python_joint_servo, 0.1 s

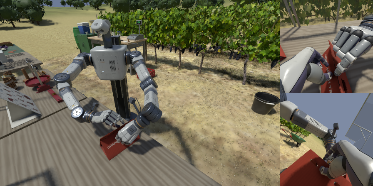R joints 83 5 -103 50 22 36 66, 662 188 126, 15 77 -62, 11 61 78, 16, tips 15 25 124, 15 69 125, 7 44 74, -10 40 66, -21 39 60. L joints 70 21 -31 35 83 -86 -22, 702 195 83, -36 -45 -82, -81 59 3, 8, tips 15 -30 124, 15 -63 126, 6 -44 74, -10 -40 66, -21 -39 60. Torso joints 595. Base. Camera 1127 349 612, -84 -8 -53, -7 100 -5
right.servo_j([1.444, 0.085, -1.800, 0.872, 0.390, 0.634, 1.145])
right.gripper.move(0.016)
right.move_thumb(0.015, 0.025, 0.124)
right.move_index(0.015, 0.069, 0.125)
right.move_middle(0.007, 0.044, 0.074)
right.move_ring(-0.010, 0.040, 0.066)
right.move_little(-0.021, 0.039, 0.060)
left.servo_j([1.216, 0.368, -0.544, 0.618, 1.445, -1.495, -0.388])
left.gripper.move(0.008)
left.move_thumb(0.015, -0.030, 0.124)
left.move_index(0.015, -0.063, 0.126)
left.move_middle(0.006, -0.044, 0.074)
left.move_ring(-0.010, -0.040, 0.066)
left.move_little(-0.021, -0.039, 0.060)
torso.move(0.595)
base.move(0.000, 0.000, 0.000)

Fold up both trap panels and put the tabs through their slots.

right.servo_j([1.454, 0.140, -1.786, 0.967, 0.393, 0.595, 1.130])
right.gripper.move(0.017)
right.move_thumb(0.014, 0.024, 0.124)
right.move_middle(0.006, 0.043, 0.073)
right.move_little(-0.021, 0.039, 0.059)
left.servo_j([1.275, 0.348, -0.547, 0.502, 1.440, -1.504, -0.448])
left.gripper.move(0.009)
left.move_thumb(0.016, -0.030, 0.125)
left.move_index(0.015, -0.063, 0.125)
left.move_middle(0.006, -0.043, 0.074)
